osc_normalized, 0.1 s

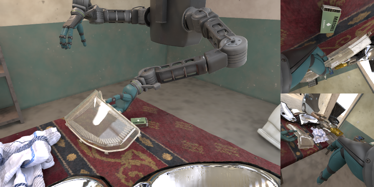R 631 -6 249, 4 15 -99, 86 49 11, 96, tips 15 -12 123, 21 106 124, 4 106 125, -13 107 122. L 674 338 93, 94 14 32, -33 12 94, 6, tips 15 -36 124, 21 -56 125, 4 -57 125, -13 -58 121. Camera 962 910 426, -55 -72 -42, -79 61 -2

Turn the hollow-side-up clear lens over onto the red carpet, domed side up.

[0.000, 0.000, 0.000, 0.000, 0.000, 0.000, -1.00, 0.000, 0.000, 0.000, 0.000, 0.000, 0.000, 0.000, 0.000, 0.000, 0.000, 0.000, 0.000, -0.003, -0.003, -0.033, 0.012, 0.054, 0.001, 0.22, 0.000, 0.000, 0.000, 0.001, -0.009, 0.001, 0.000, 0.000, 0.000, 0.000, 0.000, 0.000]
